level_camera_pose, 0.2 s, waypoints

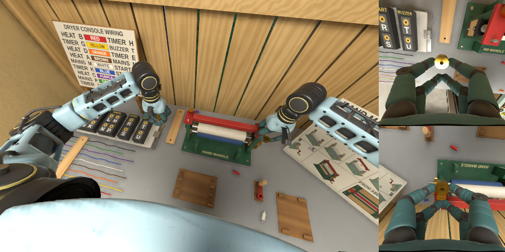R 309 495 281, 1 100 7, -99 0 16, 21, tips 19 -18 131, 19 19 131, -19 6 130, -19 -5 130. L -129 492 354, 0 100 0, 99 0 -13, 20, tips 18 18 131, 19 -19 131, -19 -5 131, -19 6 131. Base. Camera 1549, 0 84 55, 100 0 0
R577624320501600507401500516021t500500500i500500500m500500500r500500500 L468623338500600500599500487020t500500500i500500500m500500500r500500500 B500500500

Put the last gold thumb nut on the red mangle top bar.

R581623340500600503401500512006t500507498i500486495m500488495r500512494 L488623338500600500599500489005t500492497i500512496m500514493r500486493
